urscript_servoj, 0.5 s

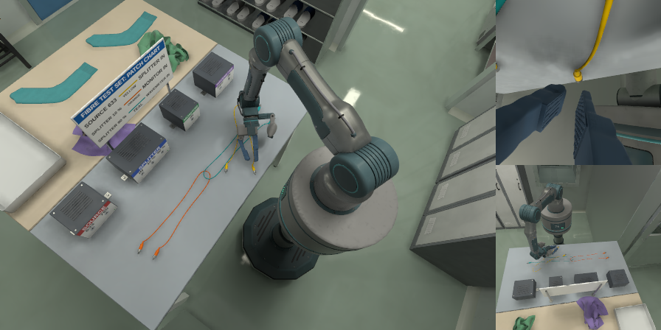R joints 27 75 97 -157 -68 15, 338 -58 51, -54 68 -49, -83 -53 18, 17. Torso joints 397. Base. Camera 202 390 1082, 13 -37 -92, -86 -50 8
servoj([0.4756, 1.3126, 1.6885, -2.7431, -1.1867, 0.2687])
rq_move(206)
set_torso([0.397])
set_base([0.000, 0.000, 0.0000])

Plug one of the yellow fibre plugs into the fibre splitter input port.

servoj([0.4568, 1.3330, 1.7346, -2.7097, -1.1255, 0.2329])
rq_move(183)
